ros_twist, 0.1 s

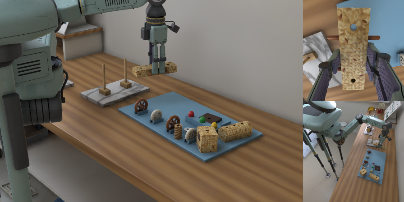R 708 128 138, 0 0 -100, -26 -97 0, 44. Base. Camera -169 -967 632, 56 72 -41, 79 -62 1

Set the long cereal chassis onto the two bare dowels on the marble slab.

twist: {linear: {x: -0.030, y: 0.030, z: 0.041}, angular: {x: 0.00, y: 0.00, z: 0.70}}
gripper: {position: 0.041}
cmd_vel: {linear: {x: 0.000, y: 0.000}, angular: {z: 0.00}}
